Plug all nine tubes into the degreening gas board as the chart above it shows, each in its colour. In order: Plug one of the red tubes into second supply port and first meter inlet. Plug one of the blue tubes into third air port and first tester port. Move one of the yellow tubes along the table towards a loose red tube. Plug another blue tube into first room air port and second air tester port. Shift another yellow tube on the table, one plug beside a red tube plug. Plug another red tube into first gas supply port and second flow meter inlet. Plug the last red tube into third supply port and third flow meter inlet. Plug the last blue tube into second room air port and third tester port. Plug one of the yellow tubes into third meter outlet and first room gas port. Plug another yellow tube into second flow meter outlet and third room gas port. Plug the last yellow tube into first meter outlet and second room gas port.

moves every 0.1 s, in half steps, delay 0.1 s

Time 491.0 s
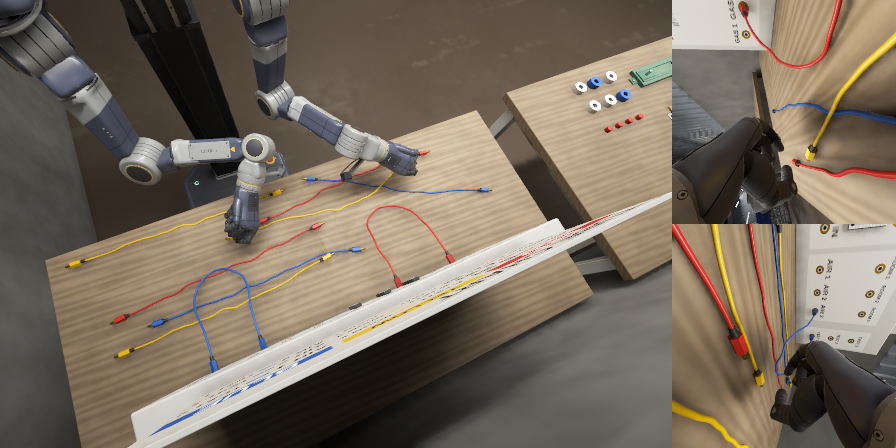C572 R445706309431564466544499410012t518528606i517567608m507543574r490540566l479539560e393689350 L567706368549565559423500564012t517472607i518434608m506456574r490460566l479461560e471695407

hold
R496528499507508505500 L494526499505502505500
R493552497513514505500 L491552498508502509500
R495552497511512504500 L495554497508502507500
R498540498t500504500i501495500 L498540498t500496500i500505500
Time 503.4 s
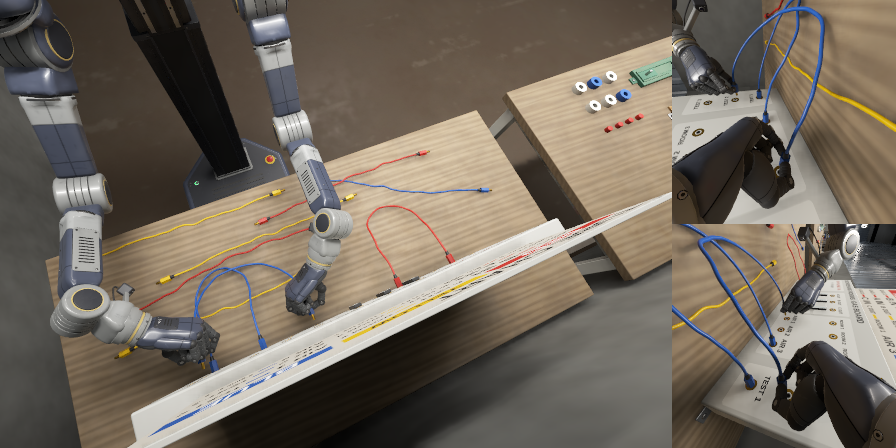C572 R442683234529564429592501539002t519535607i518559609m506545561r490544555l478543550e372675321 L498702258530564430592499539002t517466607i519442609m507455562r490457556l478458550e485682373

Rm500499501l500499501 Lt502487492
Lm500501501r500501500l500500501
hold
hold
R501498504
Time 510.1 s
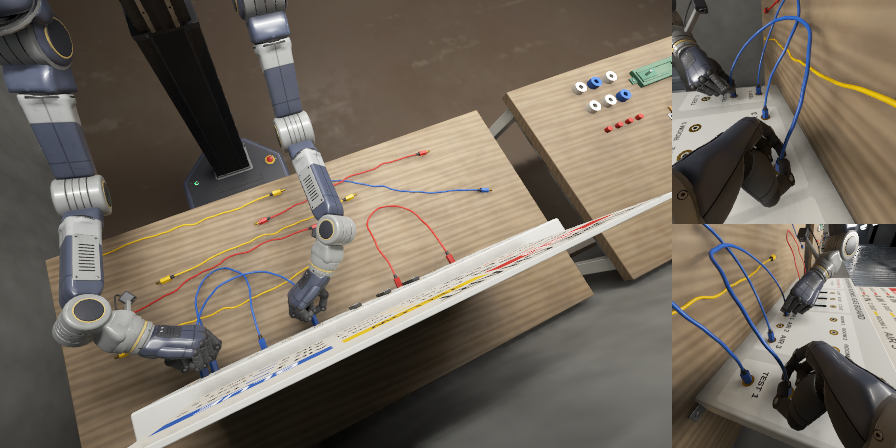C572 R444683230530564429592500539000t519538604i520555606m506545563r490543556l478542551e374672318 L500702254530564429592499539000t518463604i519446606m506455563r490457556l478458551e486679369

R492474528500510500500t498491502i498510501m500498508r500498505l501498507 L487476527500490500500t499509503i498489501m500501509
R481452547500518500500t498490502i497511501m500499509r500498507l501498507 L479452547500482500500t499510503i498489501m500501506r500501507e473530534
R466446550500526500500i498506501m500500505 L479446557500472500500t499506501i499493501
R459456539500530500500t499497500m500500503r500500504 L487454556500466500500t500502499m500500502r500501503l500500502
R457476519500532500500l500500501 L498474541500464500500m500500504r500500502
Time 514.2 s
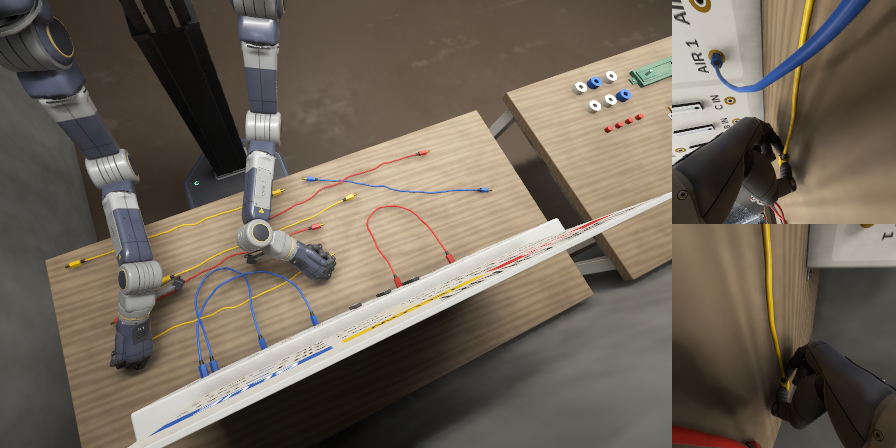C572 R387718235431564466548506413005t518532607i518562608m506543574r490540566l479539559e375690344 L510718295565564541452493587005t517468606i518438608m506456574r490459566l479461560e466685375

Rt500501498i500496498 Lt501499499i501504498
Rt501510494i502490493m500500497r500500497l500500498 Lt501490494i502511493m500500497r500500497l500500498
Rt502517490i503483489 Lt502482490i504517489
R498504502t503519489i504482488m500500497l501500497 Lt502481489i504518488m500500497r500500497l500500497
Rt502520489i503481489m500500497r500500497 Lt502480489i504519489m500500497r500500497l501500497
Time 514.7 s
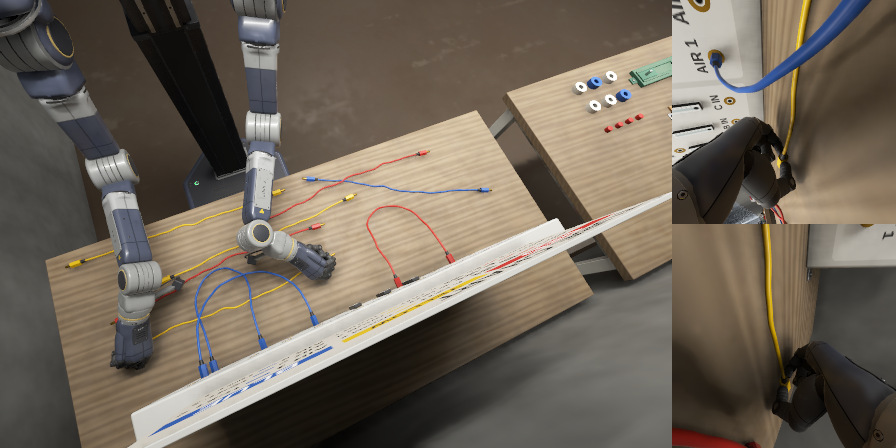C572 R387718235431564467548507413003t518533606i519559607m506543572r490540564l479539558e375690344 L511718295565564541452493587003t518467605i518441607m506456572r490459564l479461558e466685375

Rm500500497l501501498 Lm500500497r500500497
R499494504t502520488m500500497r500500497l500500498 L499496504m500500497r500500497l501499498
R498470502m500500497r499500497l500500498 L497470507t502480487i504519488m500500497r500500497l500500498
R496438499m500500497l500500498 L495438507m500500497l500500498
R491412498498500498500t501516490i502486491m500500497r500501497l500501498 L486414509498498498500t502484490i503515491m500500497r500499497l500500498e486494491
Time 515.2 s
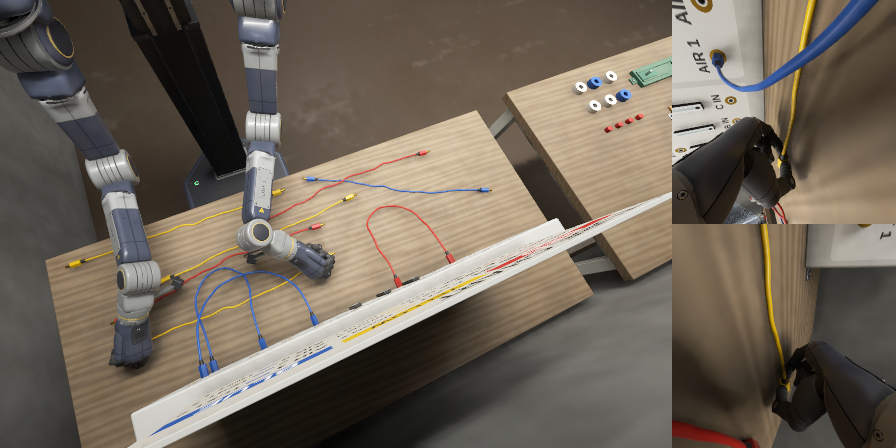C572 R387715235431564467548507413002t519534607i519558608m506544568r490540560l479540555e375689343 L510715295565564541452493587002t518466607i519442608m506456568r490460560l479460554e466685375

R482420494495498497500t500511493i501490494m500500497l500501498 L471420516495496497500t501489493i502511494m500500497l500499498
R468464484493496495500t500509495i501492496m500500497r500501497l500501498 L447464530493496495500t501489494i502510494m500500497r500499497l500499498
R463516481491494496500m500501498l500501498 L440516533493496495500t501487492i502512493
R475558489t500510494i501491495r499501499 L460558523495496497500t501485491i502514491m500499498r499499499l500499499
R491574496t500509495m500501499l500501499 L486576511t501486492i502513492
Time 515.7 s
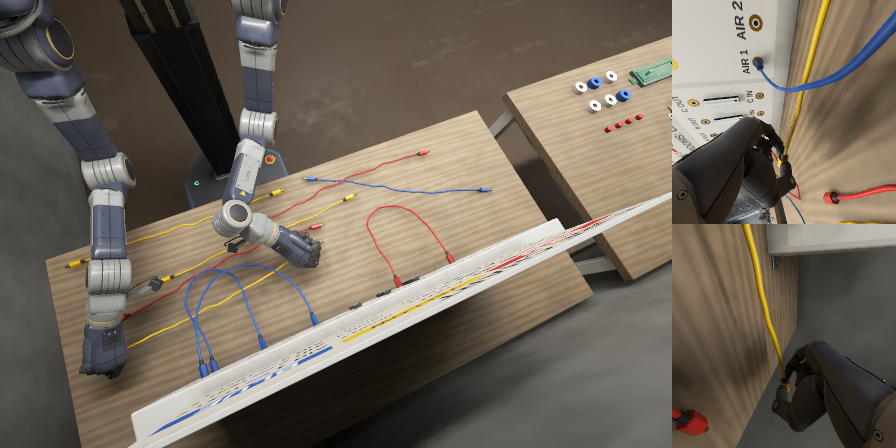C572 R380703231434564462551501414002t518534606i519558608m506544563r490541556l478541552e373689342 L500703300565565539450499586002t518466606i519442608m507456563r490459556l479459551e462687378

R500564500m500501500r500502500 L499566504t500489494i502510495r499498499l500499499
R502540502i502491496 L500542502i499510494
R501518504 L501520504t502489494i496511493
Lt503492496i499509495
R500498502500500498500
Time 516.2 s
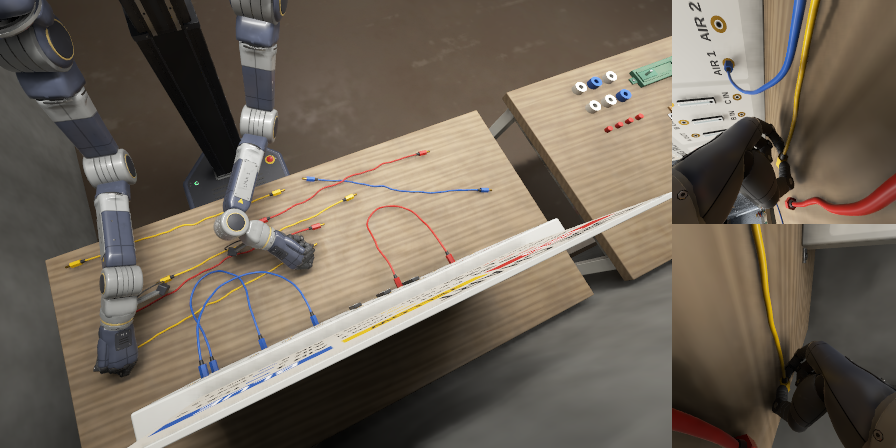C572 R379718231434564461551501414003t518534606i519558608m506545563r490543556l478542551e373690345 L498718301565564540448500586003t517466606i519442608m506455562r490457555l478458550e462688381

R500500502 Lt502491495
hold
Rt500506497i500494497 Lt501494497i501506497
R500498502t500501499i500498499 Lt500498499i500502499
Rt500499500i500501500 Lt500501500i500499500
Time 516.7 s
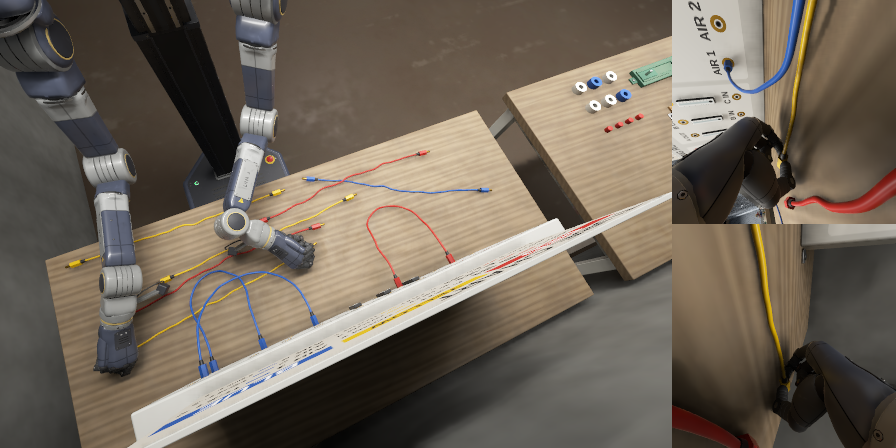C572 R379718231434565461551500414003t518534606i519558608m506545563r490543556l478542551e373690345 L498718302565565540449499586003t518466606i518442608m506455562r490457555l478458550e462688381

Rt500497500i500502500 Lt500503500i500497500
Rt500496500i500504500 L500498502t500504500i499496500
Rt500494500i500507500m500500501r500500501l500500501 Lt500506500i499494500m500500501r500501501l500500501
Rt500496500i500506500m500499505r500498503l500498504 Li499494500m500501506r500502504l501502503
Rt500498500i499504500m500498507r500499503l500499503 Lt500502500m500502507r501503505l500501504
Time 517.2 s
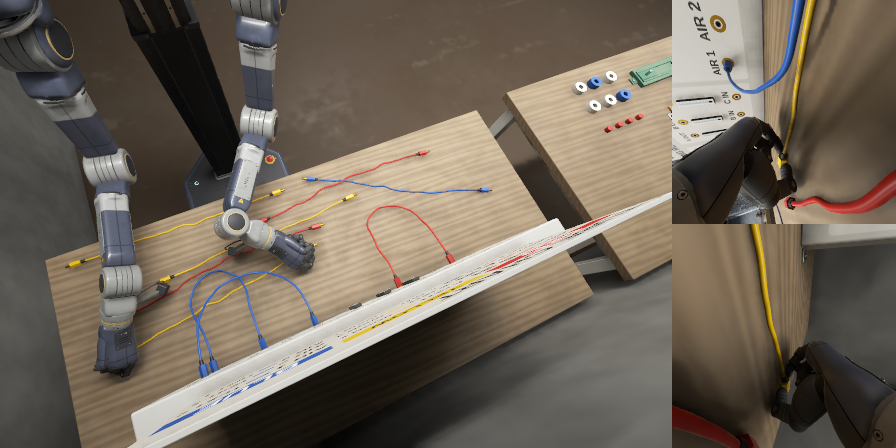C572 R379718231434565461551500414009t518529606i519562608m506545563r490543556l478542551e373690345 L498718302565565540448499586009t518470606i518437608m506455562r490457556l478458550e462688381

Ri499501500m500498508r500498506l500499504 Li500499499m500502508r500501506l501502506
R500496502m500500506r500499504 L500496502m500500506
R500484502m500500504l501498504 L500484502m500499505r500500502l500500503
R500452502m500501503r500500502 L500454502r500500502l500500502
R501428512m500500502r500500502l501499503e494496491 L502430508r500500502l500500502
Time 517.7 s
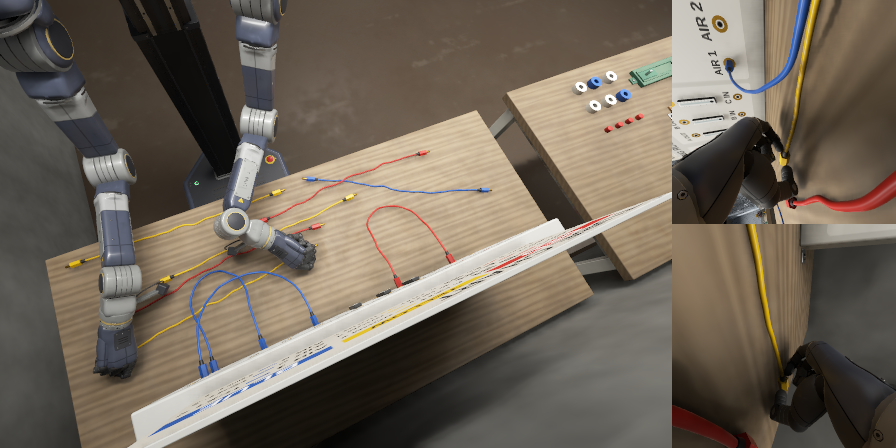C572 R379716231434565461551500414012t518527606i518566608m506543572r490541563l478540556e373690345 L498716302565565540449499586012t518473606i517434607m506457573r490459563l478460557e462688381

R505428542500504500500r500500502e494502509 L505428525500504498500r500500502
R509438572500506500500r500500502 L508438545500506498500r500500502
R515450589498506500500l500500501 L510452557500506500500
R513468591500506502500 L512470557500504500500l501501501
R505500574500506502500 L515502550500504500500
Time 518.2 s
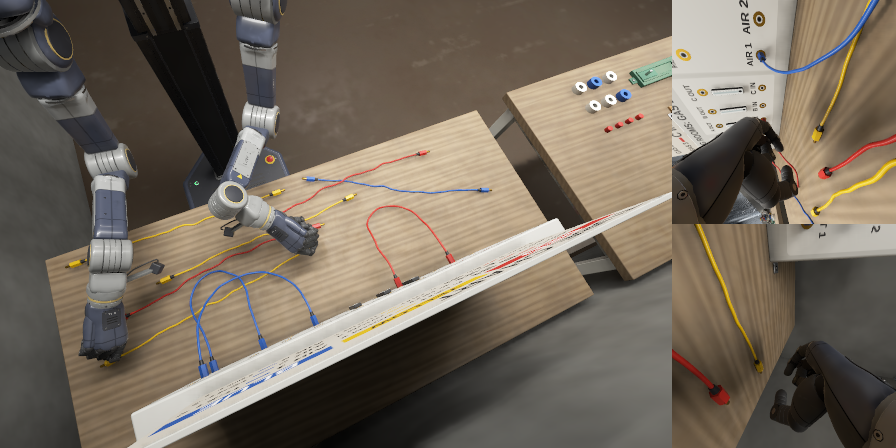C572 R381699244434565462549499413012t518527606i518566608m506543574r490541565l479539559e372692351 L499699310567565537452500588013t518473606i517434607m506456574r490460565l478460559e463690387

R496528548500506500500 L516528537
R490542521 L515540521
R491538504 L512538508
R494522501 L505522503
L501506504500502500500
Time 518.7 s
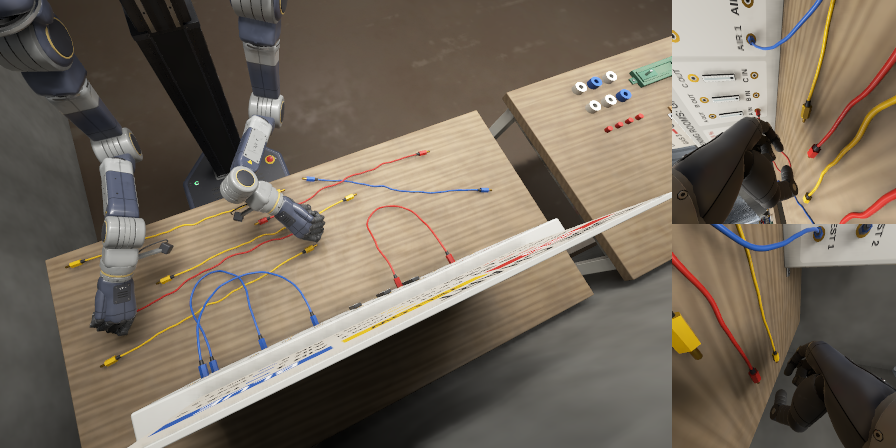C572 R380705255432564465546500411012t518527606i518566608m506543574r490541566l479539560e371695362 L503705318568565535454500589013t518473606i517434607m506456574r490460566l479461560e466694397

hold
R500498502 L500498502500500500500
hold
hold
hold
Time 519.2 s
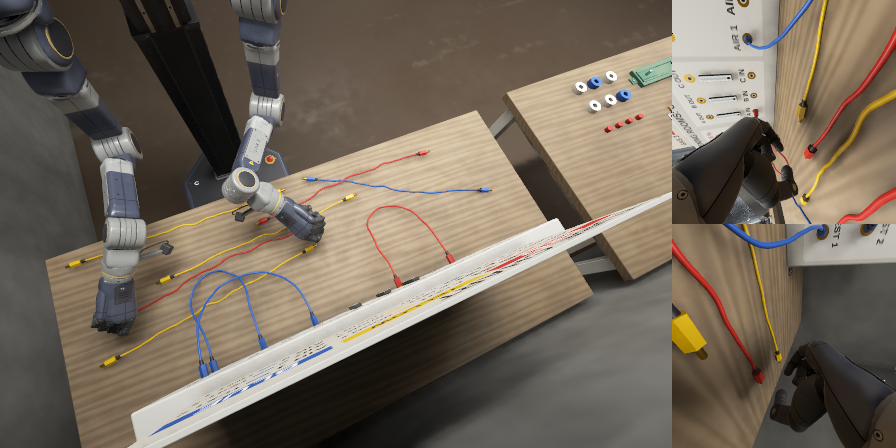C572 R380706255432564465546500411012t518527606i518566608m506543574r490541566l479539560e371695363 L503706318568564535454500589013t518473606i517434607m506456574r490460566l479461560e466694397

R500514502505498503500 L498512500504508501500
R502530500507496505500 L498528500507518503500
R502536500507496505500 L498538500507520503500
R500538502507496505500 L498538500507516503500
R500534502 L500534502
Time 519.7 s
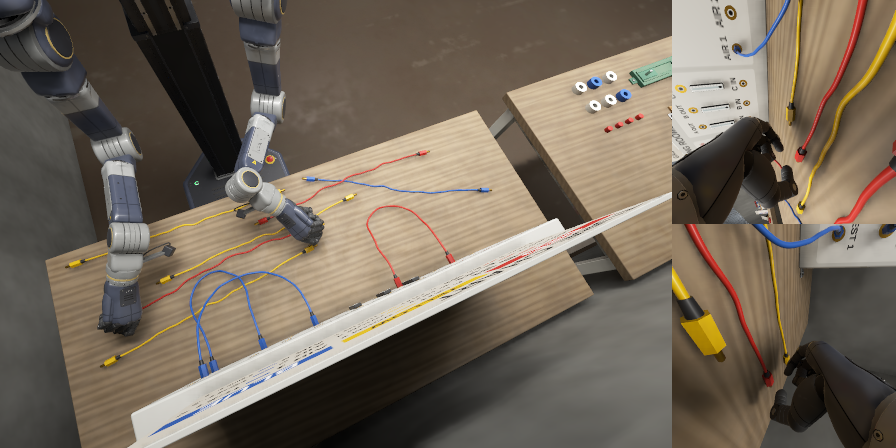C572 R380712255431564466547505412012t518527606i518566608m506543574r490541566l479539560e371695362 L503712317570564531464496593013t518473606i517434607m506456574r490460566l479461560e467694401

R500526502t500504500i500496500 L500526502500504502500t500496500i501504500
R500516502t500505500i500495500 L500516502t500495500
R500506502 L500508502500500500500i501504500
Rt500503500i501495500 Lt500497500i500504500
R499504504i501495500 L498504502i500504501
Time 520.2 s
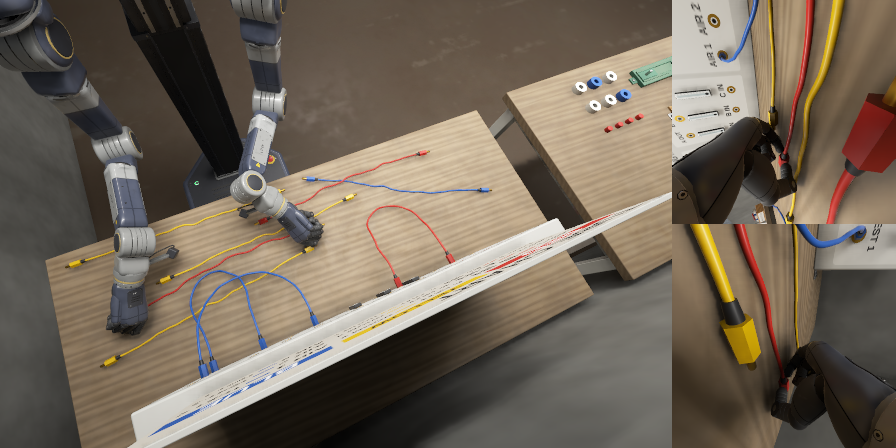C572 R381718254431564466548507413007t518531606i518563608m506543574r490541566l479539560e371695363 L503718317571564529468493594007t518469606i518437607m506456574r490460566l479461560e467695403

Rt500502500i501495500 Lt500498500i500504501
Rt500501498i500496498 Lt500499499i500503499
R498506502t501509494i502490493m500500497r500500498l500501498 Lt501491495i502510495m500500498r500500498l500500498
Rt502517490i504483489r500500497l501500497 Lt502483490i503516489m500500497r500500497
R499504504t503519489i504482488m500500497 Lt503481489i504518488m500500497l501500497
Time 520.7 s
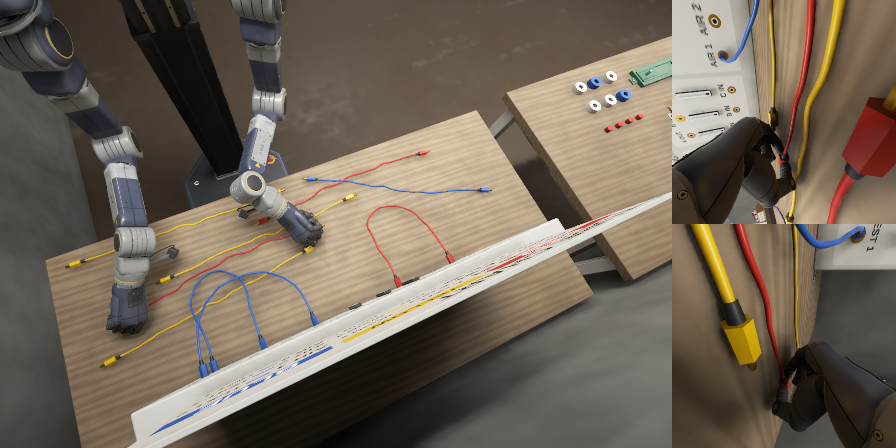C572 R381718254431564466548507413004t518532606i518559607m506543574r490541565l478539559e371695363 L503718317571564529468494594004t517467606i518440607m507456574r490460565l479461560e467695403

Rt502520489i504481489m500500497r500500497l501501497 Lt503480488i504520487m500500497r500500497l501499497
Rm500500497r500500497l501501498 Lm500500497r500500497
R498496511t503525484i505477485m500500497l500500498 L496496509502502500500t503476484i505523484m500500497l500500498
R491478526502498500500t503526482i506476483m500500497r500500497l500500498 L487476525502504500500t503474483m500500497r500500497l500500498
R485454546500492500500t503527481i506476482m500500497l500500498 L478454541500508500500i506524483m500500497l500500498
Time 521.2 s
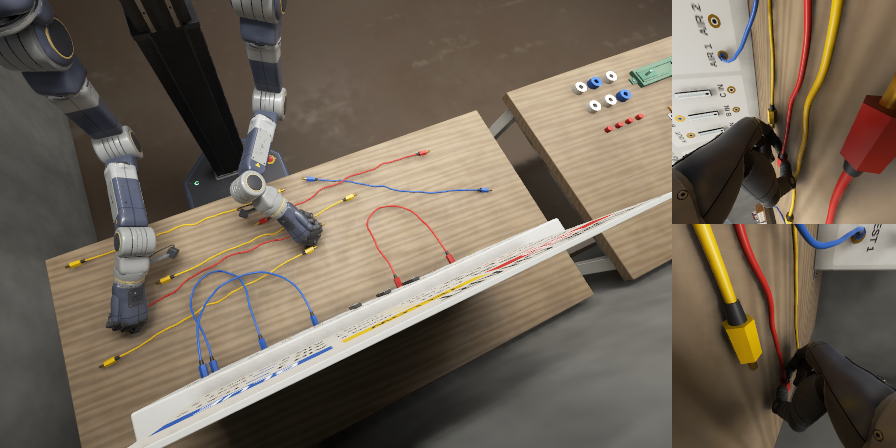C572 R381718255431564467548507413002t518533606i518558608m507544569r490541561l479540555e371695364 L503718318571564529468493594002t519466606i518441607m507456569r490460561l479460555e467695404

R481436563500480500500t502524484i505479485m500500497r500501497l500501498 L469438556500518500500t501477485i505520487m500500497r500499497l500499498
R480428570500472500500t501520488i504482489m500500497l500501498 L464430563500526500500t500482488i504517489m500500497r500499497l500499498
R485420563500470500500t501518488i504483489m500500497r499501497l500501498 L466422554500532500500t500483489i504516490m500500497l500499498
R491414547500470502500t501521486i504481487 L475416538502530500500t500480486i504518487r500499498l500499498
R499412525500474502500t502523484i505479484m500501498r499501498l500501499 L483412518502526500500t501478484i505520485m500499498
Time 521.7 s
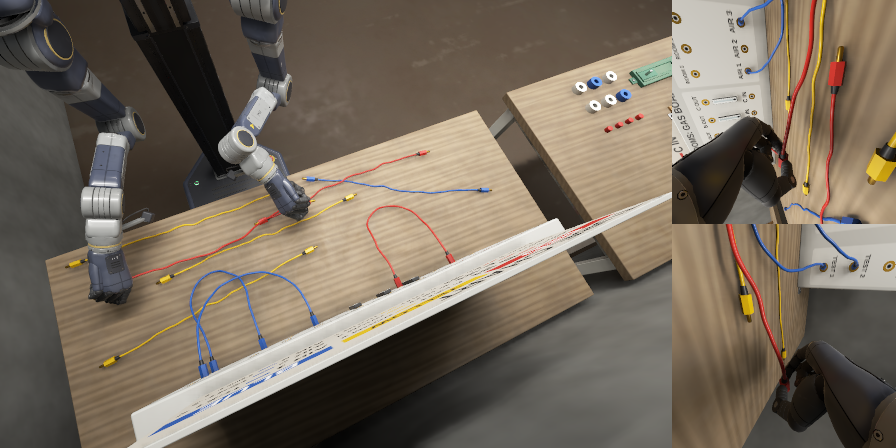C572 R376701270439564454565507424002t518534607i518558608m507544564r490542557l479541552e371695380 L495701331575564514487494599002t520466607i518442608m507456564r490459557l479459552e471695418

R504418507500480500500t503526482i506477482r500502499 L490418502500520500500t501475482i505522483r499499499l500499499
R504434501502484500500t503528479i506475479 L495434497500514500500i505523483r499498499
R503456504502490500500t503527480i506475480m500501500 L498456500500508500500t500479485i504520486m500499499l500499499
R501478504t502523484i505478484m500501499l500500499 L498480502t499483488i503516489m500499498r500499499
Rt501519487i504482487m500501498r500501498l500501498 L498494502t499487492i502512493m500499499r500499499
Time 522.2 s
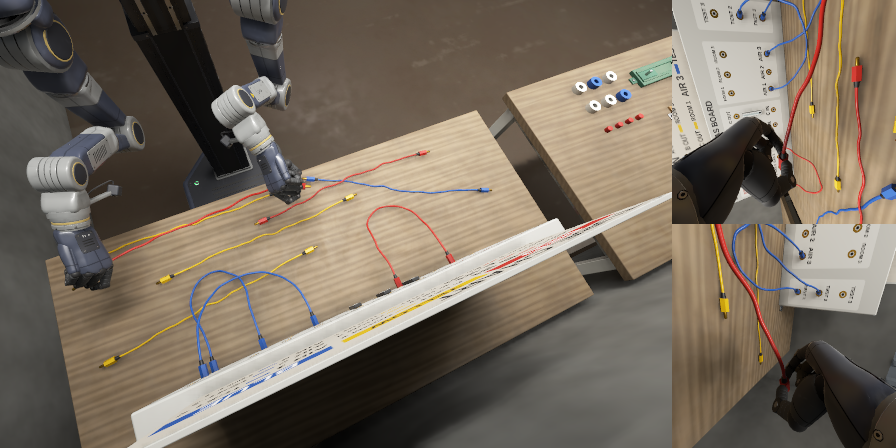C572 R377681273448564444577507437002t518534607i518558608m507545562r490543555l478542551e371695372 L492681332577564500505493600002t519466607i519441608m507455562r490457555l478458551e469695413

Rt501515491i503486491
Rt501514492i503487492m500500499r500500499l500501500 L500500502i502513492m500501501
Rm500500501r500500501l500499501
Lm500501501r500500501l500500501
R500500500 L500500502
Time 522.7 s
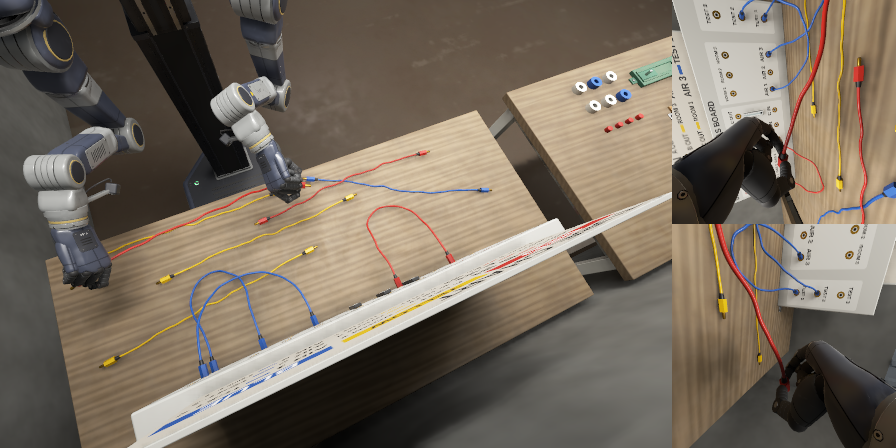C572 R377681273448564444577507437003t518534607i518558608m507546561r490544554l478543550e371695371 L492681332577564500505493600003t518466607i519441608m507455561r490456555l478458550e469695412

hold
L500500502
hold
hold
B500501500
B500507500
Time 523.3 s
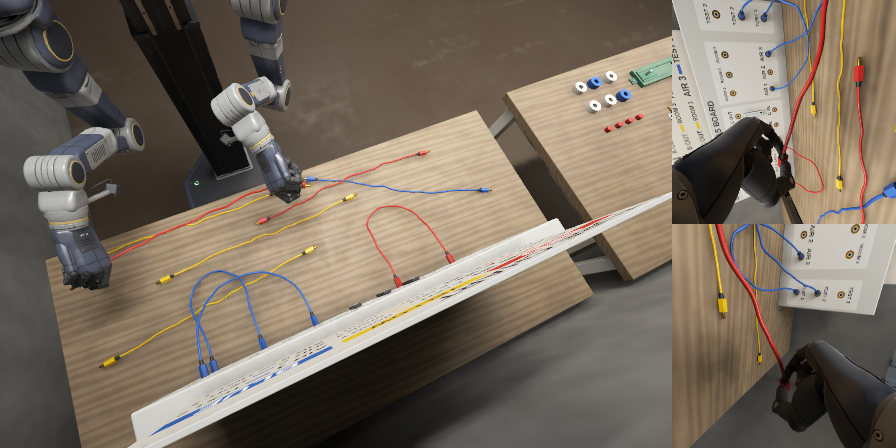C572 R378681273448564444577507437003t518534607i518558608m507546562r490544555l477542550e371695371 L492681332577564501505493600003t518466607i519441608m507455562r490456556l477458551e469695412

B499517500
L505500503500502500500 B498528500
B497537500
B497546500
B497552500
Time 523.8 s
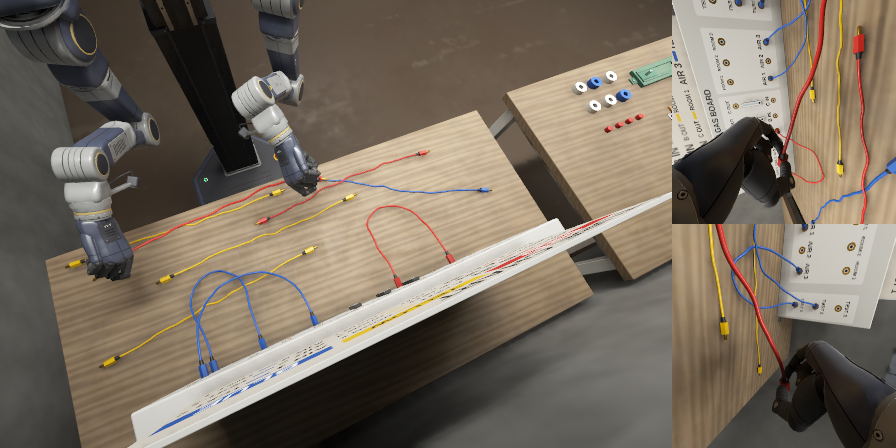C572 R390681279448564444577507437003t518534607i518558608m507546562r490544555l477542550e381695376 L505681338577564500506493600003t518466607i519441608m507455562r490456556l477458551e480695418

L500500502 B497558500
B496562500
B496564500
B496565500
B496566500
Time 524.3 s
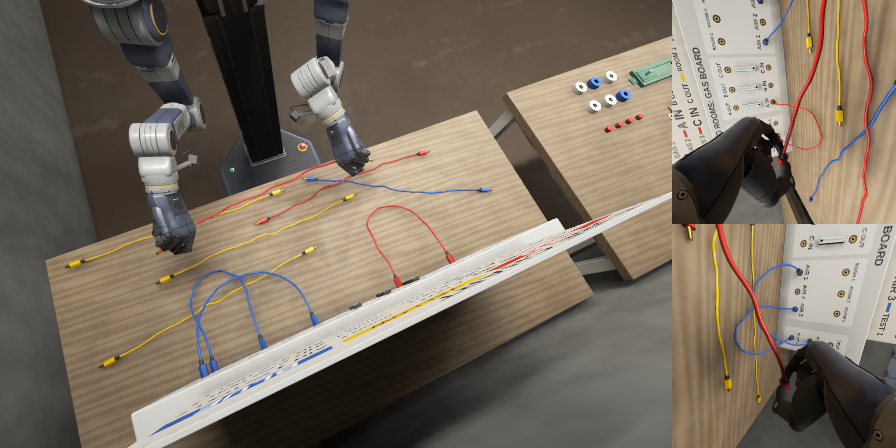C572 R421681294448564444577507437003t518534607i518558608m507546562r490544555l477542550e411695390 L535681353577564500506493600003t518466607i519441608m507455562r490456556l477458551e509695432

B496564500
B496560500
B496555500
B497549500
B498542500
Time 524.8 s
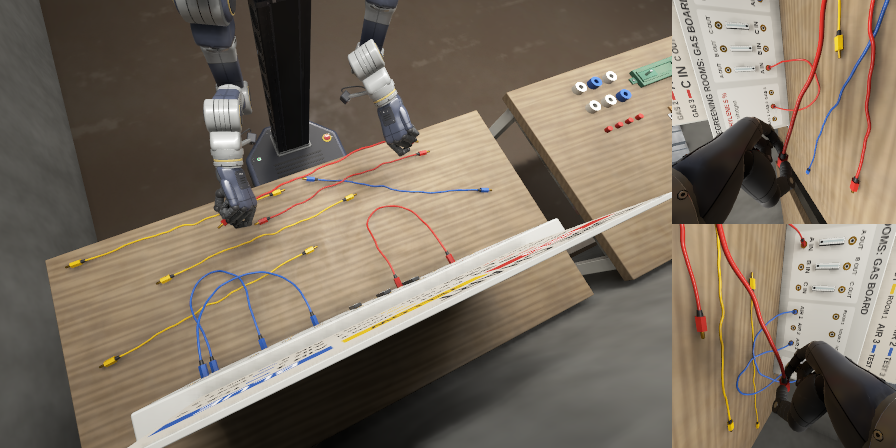C572 R451681309448564444577508437003t518534607i518558608m507546562r490544555l477542550e442695406 L566681368577564500506493600003t518466607i519441608m507455562r490456556l477458551e540695447

B498533500
B499523500
B499514500
hold
hold
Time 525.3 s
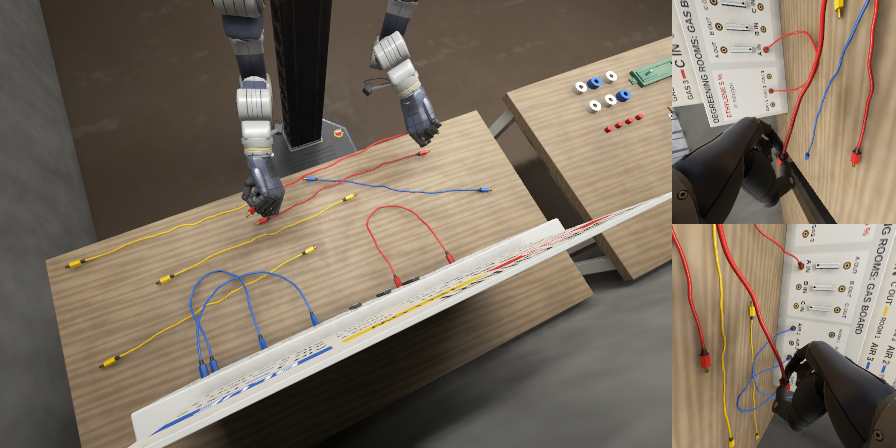C572 R464681315448564444577508437003t518534607i518558608m507546562r490544555l477542550e457695413 L579681374577564500506493600003t518466607i519441608m507455562r490456556l477458551e555695454

hold
hold
hold
R520492496500490500500 L508494490498510500500
R536488488500480498500 L515490472498520500500t502487493
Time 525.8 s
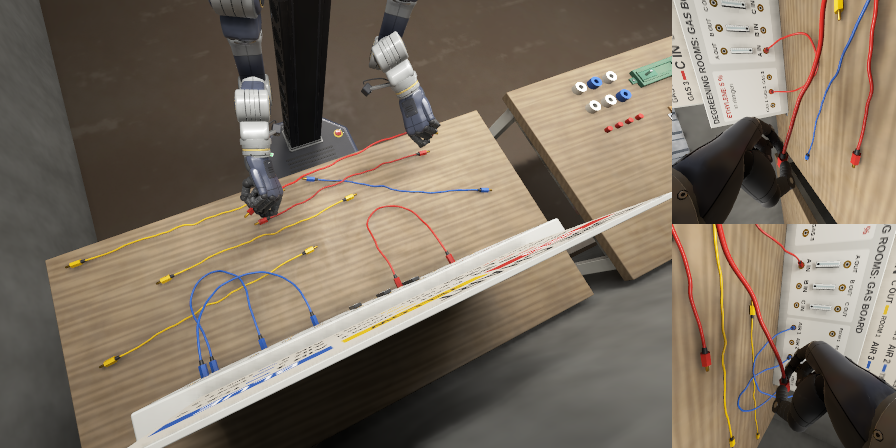C572 R464681315449564443578507438003t518534607i518558608m507546562r490544555l477542550e457695413 L578681373577564499507493600003t518466607i519441608m507455562r490456556l477458551e555695454

R550486483500472498500 L518486459498528502500
R559484477500468498500 L521484455498534502500
R564482476499466496500 L525482452498538500500t502484491i503515490m500500501
R565484478499464496500 L525484452498538500500t502482489i503517488
R565488478499464496500t501517490i503484490m500499501l501500501 L524488450496536503500t502479487i504520486
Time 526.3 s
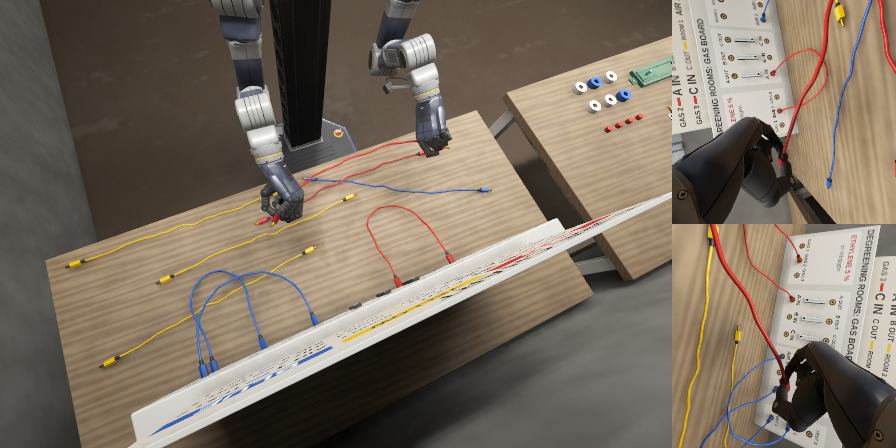C572 R480677308468565431593505463003t518534607i518558608m507546562r490544555l477542550e456694403 L584677360572565476536494593003t518466607i518442608m507455562r490456556l477458551e554695449

R566496476500464498500t501520488i504482488 L523496446496536503500t502476484i505522483
R572506473500464498500t501519488 L524506442496538501500t503474482i505523481
R576514472499464496500t500515491i502486491 L524514438496538501500t503473481i505524480
R578526471499464496500t501515491 L523526436498536502500
R580534471499466496500t501518489i503483489 L522534432498536502500
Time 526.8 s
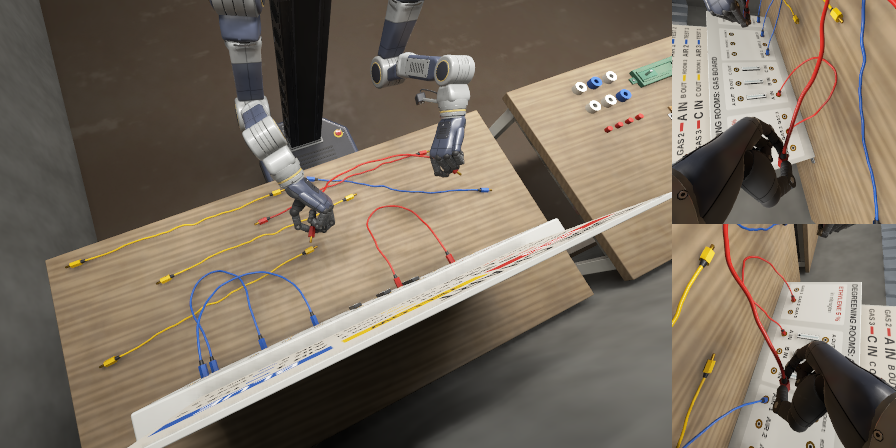C572 R501678300495565424600503496002t517534607i519558609m507545563r490544555l478542551e457692391 L590679342558565451566497575002t519466607i519442608m507455563r490456556l477458551e556693438

R583540468499466496500t503520487i503481486 L524542428496538501500
R583546466497466496500t504523485i503478484 L523546426496536501500
R577550459497468496500t505525483i505476482 L525548423498534500500
R572550452500472498500t505528480i506475479 L524548421498530500500
R560548444500478498500 L525550423498522500500
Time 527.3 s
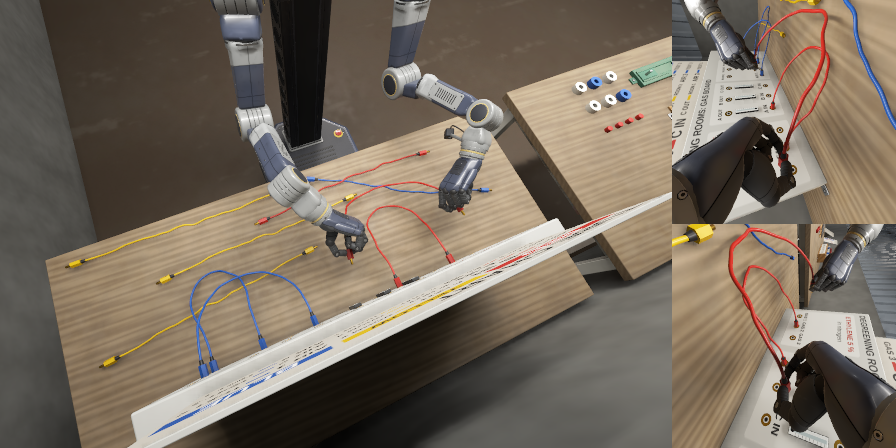C572 R524691289520565426596501527002t517534607i518558609m507545563r490544555l478542551e459688381 L597691320538565434587499549002t519466607i519442608m507455563r490456556l477458551e564688424

R545546441500484498500 L524546430498516500500
R530536451500490498500 L517536445498512500500
R519524465498494498500 L510524461
R507510484 L505510483500502500500
Rt504526481i505475480 L500502498t502475481i505523481
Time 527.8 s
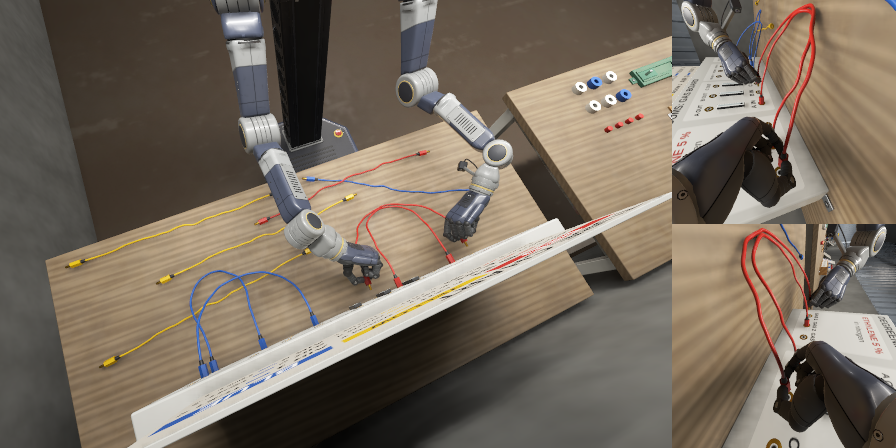C572 R535702276529564429592500538002t517534607i519558609m507545563r490544555l478542551e464679368 L602702304530564430592500539002t519466607i519442608m507455563r490456556l477458551e571680411

R498498502500500500500t504522485i505479484m500501499l500501499 Lt502477484i505521484m500500499
Rt503518488i504482487m500501498r499500498 Lt502481488i504518487m500499498r500500499l501500499
R500498502t502514491i502486491 Lt501486491i503514490
Rt502514492m500500499r499500500 Lt500487492i503513492
Rm500500501r500500501 Lm500500501
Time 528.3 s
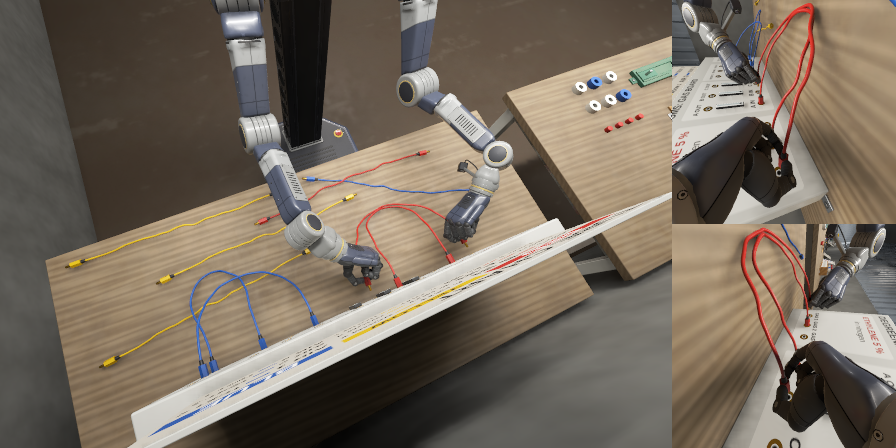C572 R535701276529564429592500538003t518534607i520558609m507546561r490544554l478543550e464679367 L602702304530564430592500539003t520466607i518442608m507454561r490457555l478458550e572679411

hold
hold
hold
L498498500
L498496500
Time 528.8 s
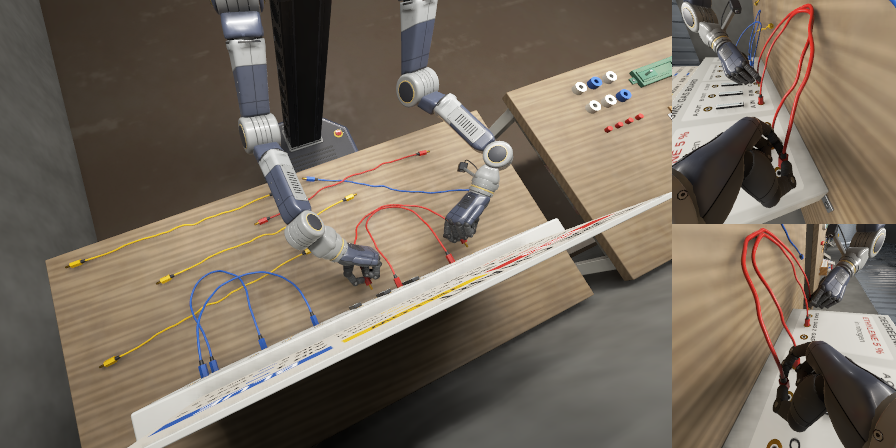C572 R535701276529564429592500538002t518534606i523558609m507546562r490544555l478543550e464679368 L602702304530564430592500539003t519466607i518442608m507454562r490457555l478458550e572679411

hold
hold
Rt503513493m500499501l501499501 L498498502
hold
R501496494 L501496496
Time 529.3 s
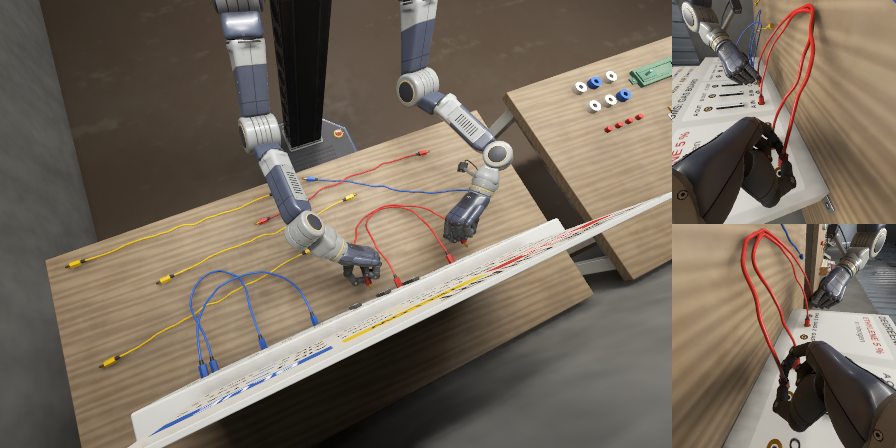C572 R535701276529564429592500538002t518534606i523557609m507545562r490544555l478542550e464679368 L601701303530564430592500539003t519466607i518442608m507454562r490457555l478458550e572679411

R506492478 L505494483
R507492476 L506494478
L502496489
R500498500 L500496498
hold
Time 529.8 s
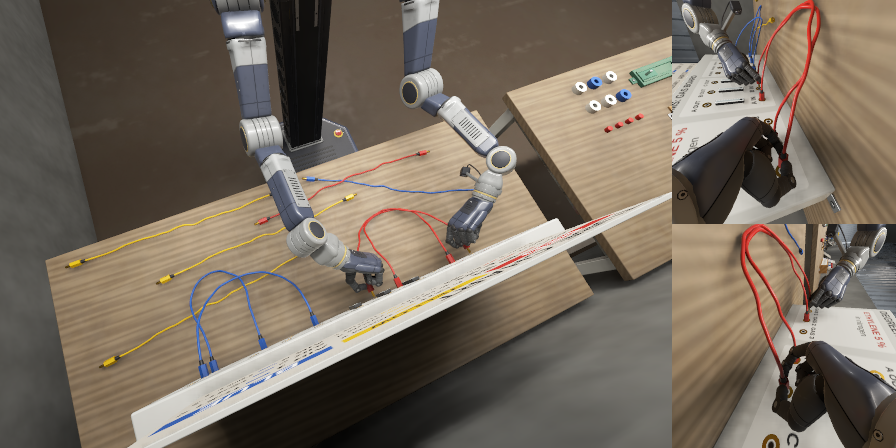C572 R536701271529564429592500538002t519534606i523557608m507545563r490544556l478542551e466676364 L602701300530565430592500539003t519466607i518442608m507454562r490457555l478458550e573677408

hold
hold
hold
R503498495t504514493i499486491 L502498498
R507496492 L505498495
R505496495 L505498495
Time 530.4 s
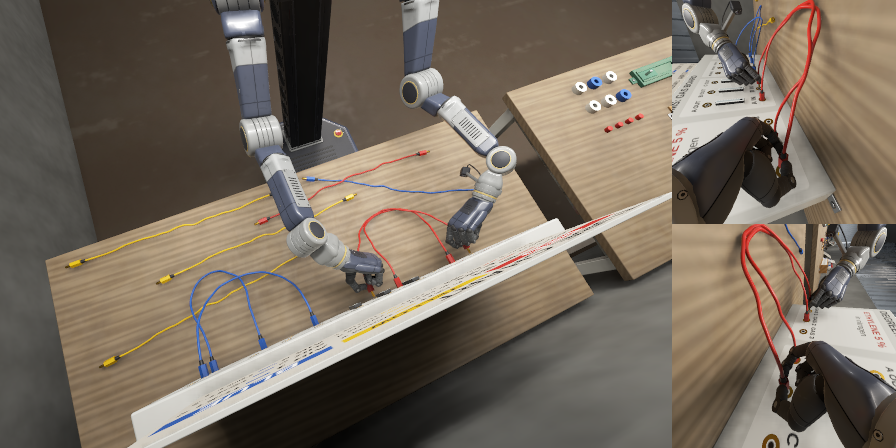C572 R536701271529564429592500538002t519534606i522558608m507545563r490544556l478542551e466675364 L602701299530565430592500539003t519466607i518442608m507454562r490457555l478458550e573676407

R502498498i502488493 L502498498
R501496496t500517490i503486491 L502498500
R501496496t500520488i504483490 L502498500
R501498496t500522486i505481487 L504498499t499487493r500500501l500501501
R503498495t500525484i505479485 L504500499
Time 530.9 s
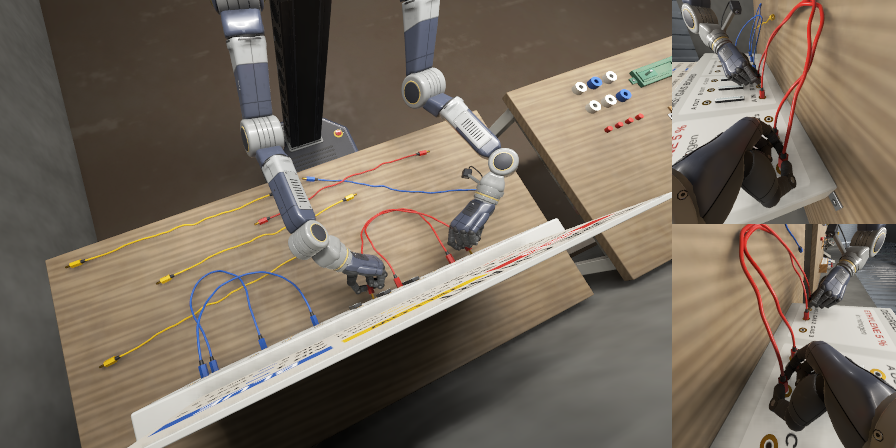C572 R537700270529564429592500538002t523534607i518557608m507545563r490544556l478542551e467674362 L603700298530564429592500539003t519466607i518442608m507454562r490457555l478458550e574675406

R503496493t500527481i506477482 L504498497
R502496491t500528480i506476481 L505498497t500484491i503515490
R504496489 L505498495t500482489i504517488
R503496487 L507498492t501479487i504520486
R503496485 L506498491t501477484i504522483
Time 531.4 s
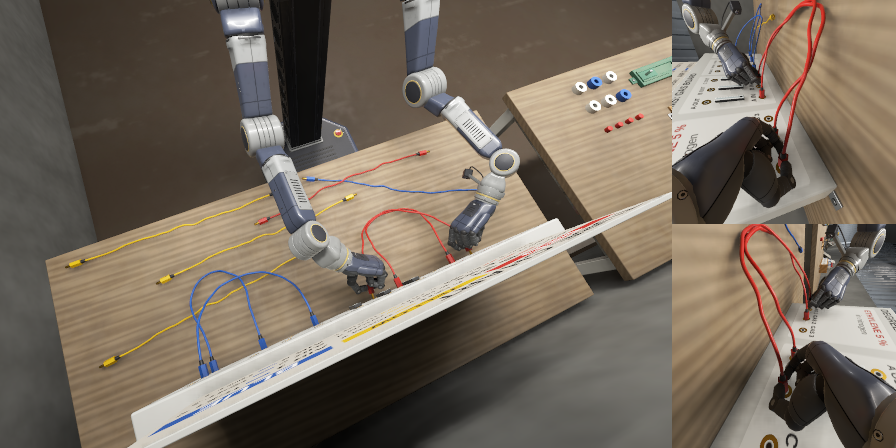C572 R537700270529565430592500539002t523534607i518558608m507545563r490544556l478542551e467673362 L604701298529565430592500539003t519466607i519442608m507454562r490457556l478459551e575674406

R505496483 L508498490t502474482i506524481
R505496483 L508498490498500498500t502473481i506525480
Rt497524483i506475480
Rt496522486
R499498496
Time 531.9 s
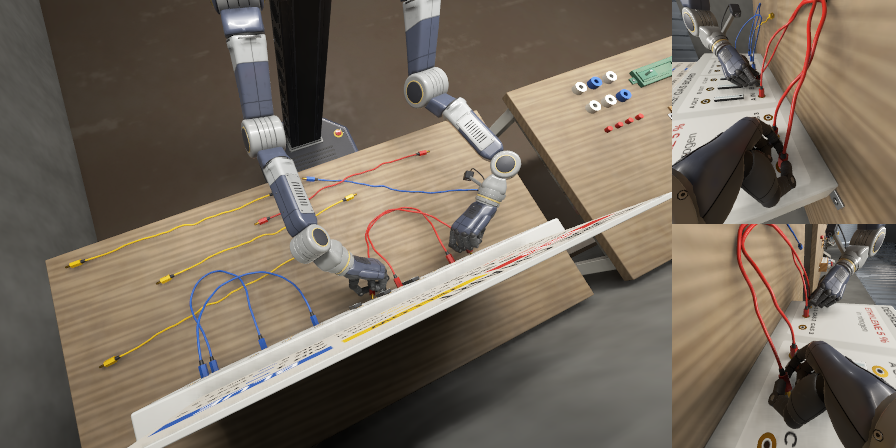C572 R538700268530564429592500539000t526538603i518558608m507545563r490544556l478542551e468672360 L604701297529564429592500538003t519466607i518441608m507454562r490457556l478459551e575673405

hold
Rt496521486i507474478
hold
hold
hold
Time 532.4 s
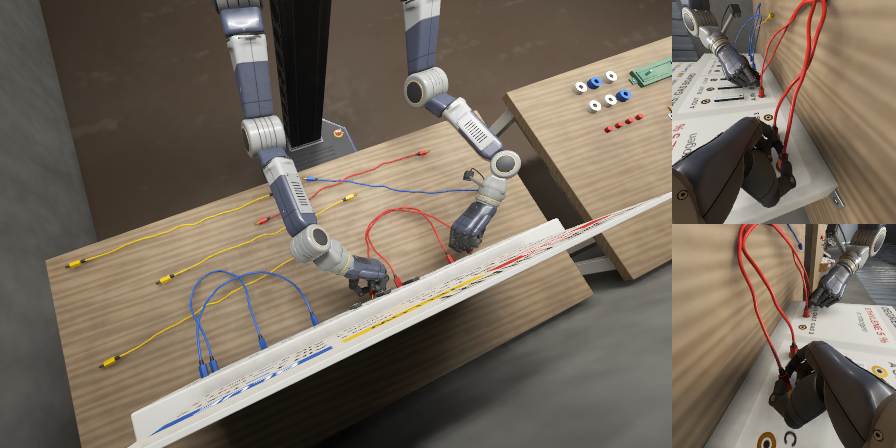C572 R538700268530564429592500539000t525538604i518558608m507545563r490544556l478542551e468672360 L604701297529564429592500538003t519466607i518441608m507454562r490457556l478459551e575673405

hold
Rt495521487i507474477
hold
hold
hold
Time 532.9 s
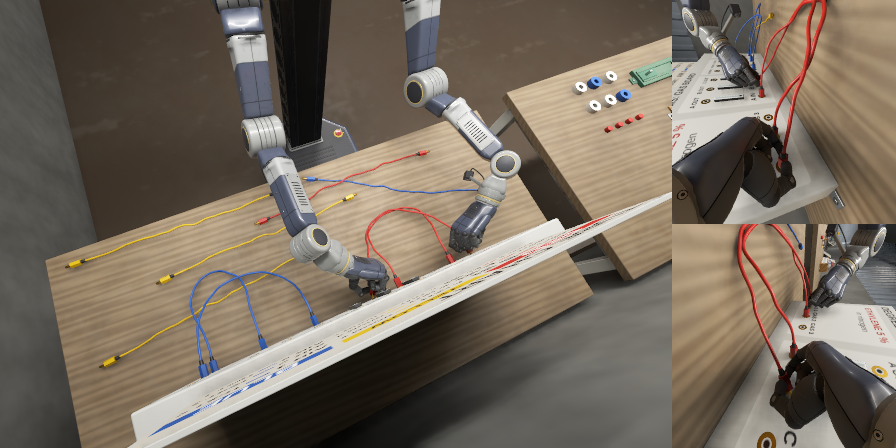C572 R538700268530564429592500539000t523538604i518559608m507545563r490544556l478542551e468672360 L604701297529564429592500538003t519466607i518441608m507454562r490457556l478459551e575673405

hold
hold
hold
Rt497520488i507473476
hold
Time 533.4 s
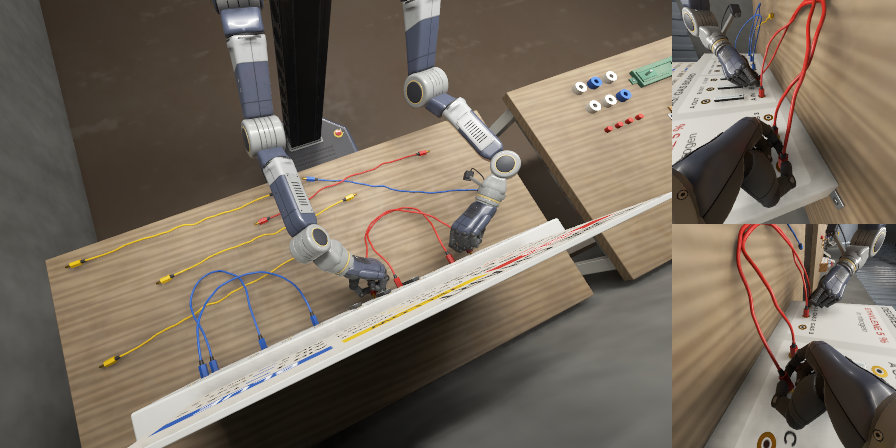C572 R538700268530564429592500539000t522538604i518559608m507545563r490544556l478542551e468672360 L604701297529564429592500538003t519466607i518441608m507454562r490457556l478459551e575673405

hold
hold
hold
hold
hold
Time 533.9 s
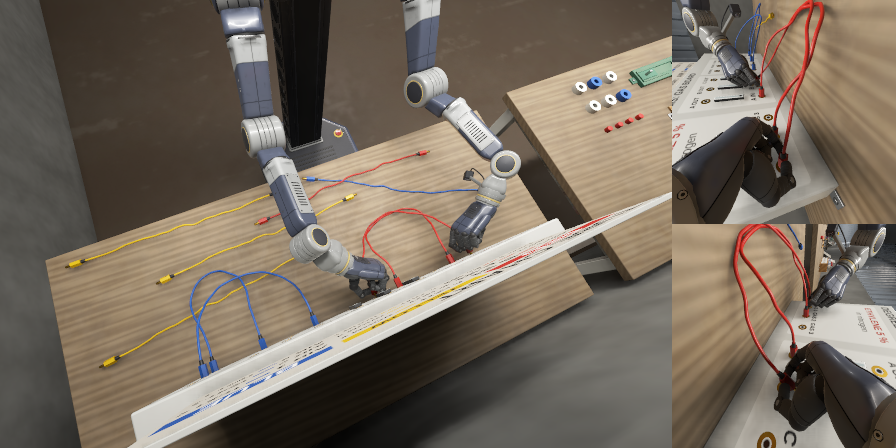C572 R538700268530564429592500539000t517537604i518558607m507545563r490544556l478542551e468672360 L604701297529564429592500538003t519466607i518441608m507454562r490457556l478459551e575673405

hold
hold
Rt505523487i506475481
hold
Rt508524485i505477483
